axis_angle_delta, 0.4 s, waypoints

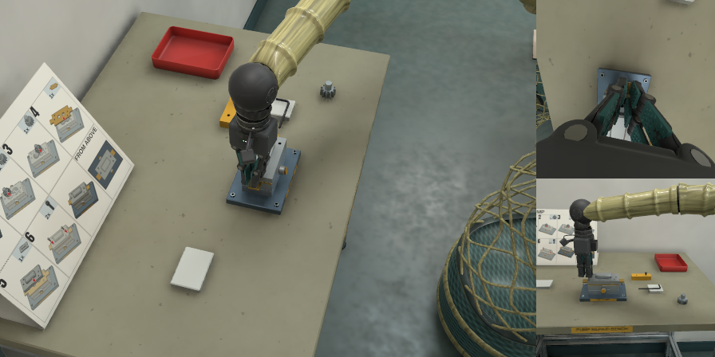R 884 140 97, 1 0 -100, 87 -49 1, 8. Camera 931 1039 1132, -6 -65 -76, -100 8 0

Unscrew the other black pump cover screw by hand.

position: -1.8 0.1 0.0; rotation: 0.00 0.01 1.00 50.8; gripper: 0.0
